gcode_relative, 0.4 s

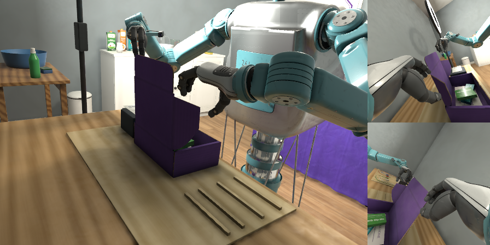R 508 -143 281, 16 58 -80, 49 65 57, 22, tips 16 29 123, 21 64 124, 4 68 124. L 517 180 230, -12 -64 -76, -42 73 -54, 61, tips 15 -9 124, 21 -85 125, 4 -85 125. Base. Camera 879 631 383, -55 -77 -34, -83 56 8

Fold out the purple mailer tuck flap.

T1 G91 G1 X16.7 Y33.1 Z33.9 A-0.3 B8.9 C-13.6 S32.3
T1 M100 (thumb) -0.9 -7.9 2.4
T1 M100 (index) 0.0 7.1 2.1
T1 M100 (middle) 0.0 2.7 1.1
T2 G91 G1 X18.2 Y1.3 Z-23.0 A-2.4 B16.3 C2.7 S61.1
